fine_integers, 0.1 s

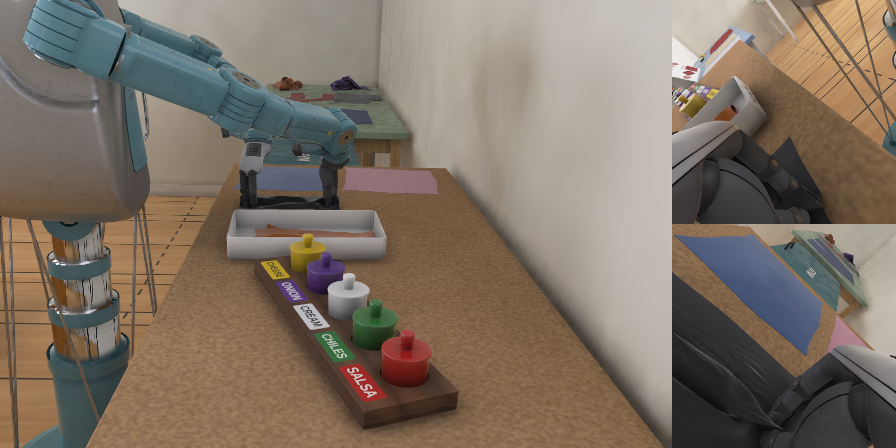R 555 87 15, 0 0 -100, 24 97 0, 0, tips 16 37 123, 21 52 124, 4 50 124. L 369 100 16, 0 0 -100, 20 98 0, 0, tips 16 -35 124, 23 -48 125, 4 -49 125. Base. Camera 228 -1358 458, 22 92 -32, 97 -22 3
55548,8686,1470,3775,31165,16,0,1602,3680,12293,2085,5216,12419,400,4953,12449,36909,9987,1582,-3216,-31241,20,0,1636,-3454,12366,2295,-4794,12476,437,-4927,12473,0,0,0

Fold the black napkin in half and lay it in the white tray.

55548,8686,2770,3770,31166,13,0,1802,5780,11393,1983,3820,11804,500,4153,12049,36911,9986,2782,-3216,-31254,33,7,1836,-5854,11466,1916,-3245,11759,437,-4127,12073,5,10,3
